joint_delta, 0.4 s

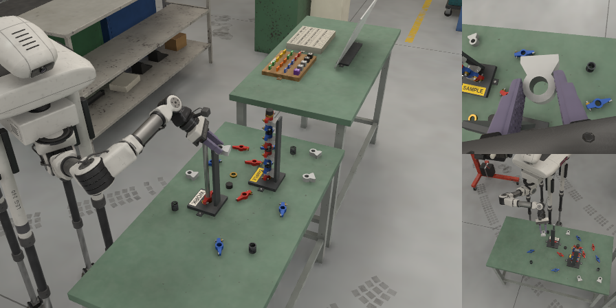R joints 12 109 -72 117 -107 78 69, 606 415 355, 52 48 -71, 68 -74 0, 33. Torso joints 573. Base. Camera 1702 -541 1354, -60 55 -58, 69 73 -2

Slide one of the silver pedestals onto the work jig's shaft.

R372535543513517691683468 B500500500
